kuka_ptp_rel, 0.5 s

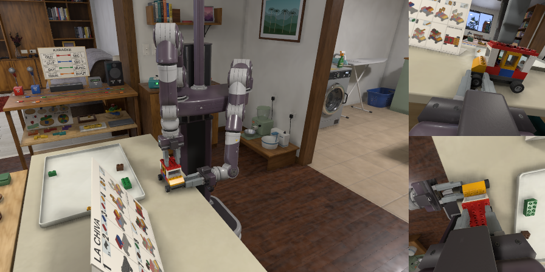R joints 27 22 44 115 -7 -1 -19, 284 -304 114, 0 0 -100, -3 -100 0, 38. L joints -40 96 47 18 -52 -78 15, 326 -260 22, -2 -100 1, -100 2 -1, 27. Torso joints 785. Base. Camera 1192 -638 662, -80 43 -41, 47 88 1

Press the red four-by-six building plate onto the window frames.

R: PTP_REL {A1 2.40, A2 -5.34, A3 6.70, A4 0.04, A5 3.17, A6 -1.40, A7 -5.58}
L: PTP_REL {A1 0.02, A2 0.14, A3 -0.09, A4 -0.05, A5 -0.01, A6 -0.02, A7 -0.01}
L: GRIP(0.0)
